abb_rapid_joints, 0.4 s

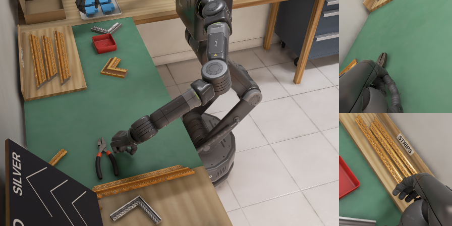R joints 78 82 -77 107 89 -54 -1, 454 -374 143, 0 0 -100, 90 43 0, 60, tips 15 9 124, 21 84 126, 4 84 125, -13 85 121, -28 87 109. L joints 65 69 -79 58 127 -60 -78, 475 517 10, 0 0 -100, -65 76 0, 0, tips 18 -39 106, 19 -51 107, 6 -44 67, -10 -41 59, -21 -40 53. Torso joints 316. Base. Camera 604 1477 1109, -22 -70 -69, -95 30 0
T_ROB_R: MoveAbsJ [78.1,81.6,-76.8,106.9,88.9,-53.5,-0.8], vmax, fine, tool0;
T_ROB_R: g_MoveTo 59.8;
T_ROB_R: Set_thumb [14.9,9.1,124.4];
T_ROB_R: Set_index [21.1,83.9,125.5];
T_ROB_R: Set_middle [3.6,84.0,125.4];
T_ROB_R: Set_ring [-12.6,84.9,121.4];
T_ROB_R: Set_little [-27.9,86.8,109.3];
T_ROB_L: MoveAbsJ [65.3,69.3,-79.0,57.6,127.2,-60.3,-77.6], vmax, fine, tool0;
T_ROB_L: g_MoveTo 0.0;
T_ROB_L: Set_thumb [17.6,-39.0,106.4];
T_ROB_L: Set_index [19.4,-50.6,107.0];
T_ROB_L: Set_middle [6.4,-43.5,66.6];
T_ROB_L: Set_ring [-9.9,-40.7,58.7];
T_ROB_L: Set_little [-21.3,-40.1,53.1];
Set_torso [316.0];
Set_base [0.0,0.0,0.0];

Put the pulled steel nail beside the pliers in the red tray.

T_ROB_R: Set_thumb [14.9,8.6,124.6];
T_ROB_R: Set_middle [3.6,84.2,125.4];
T_ROB_R: Set_ring [-12.6,85.1,121.2];
T_ROB_L: MoveAbsJ [67.4,71.1,-77.7,60.2,124.8,-62.5,-74.3], vmax, fine, tool0;
T_ROB_L: Set_thumb [18.2,-43.0,104.0];
T_ROB_L: Set_index [20.1,-48.1,105.7];
T_ROB_L: Set_middle [6.4,-44.5,64.6];
T_ROB_L: Set_ring [-9.9,-42.1,57.3];
T_ROB_L: Set_little [-20.8,-40.3,53.0];
